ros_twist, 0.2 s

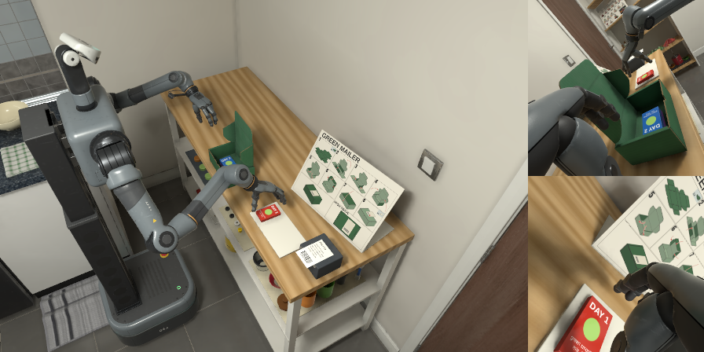R 550 -344 935, 1 -23 -97, 100 -3 2, 96, tips 16 -12 122, 29 105 124, 6 107 125, -18 107 121. L 514 168 1019, 11 -33 -94, -30 89 -35, 83, tips 17 3 124, 28 -96 124, 6 -96 125, -13 -40 66. Base. Camera 48 -1223 2113, 34 62 -71, 87 -48 0

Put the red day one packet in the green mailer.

right_twist: {linear: {x: -0.001, y: 0.005, z: -0.133}, angular: {x: 0.00, y: 0.00, z: 0.00}}
right_gripper: {position: 0.096}
right_thumb: {thumb_x: 0.000, thumb_y: 0.000, thumb_z: 0.000}
right_index: {index_x: 0.000, index_y: 0.000, index_z: 0.000}
right_middle: {middle_x: 0.000, middle_y: 0.000, middle_z: 0.000}
right_ring: {ring_x: 0.000, ring_y: 0.000, ring_z: 0.000}
left_twist: {linear: {x: 0.000, y: 0.000, z: 0.000}, angular: {x: 0.00, y: 0.00, z: 0.00}}
left_gripper: {position: 0.083}
left_thumb: {thumb_x: 0.000, thumb_y: 0.000, thumb_z: 0.000}
left_index: {index_x: 0.000, index_y: 0.000, index_z: 0.000}
left_middle: {middle_x: 0.000, middle_y: 0.000, middle_z: 0.000}
left_ring: {ring_x: 0.000, ring_y: 0.000, ring_z: 0.000}
cmd_vel: {linear: {x: 0.000, y: 0.000}, angular: {z: 0.00}}
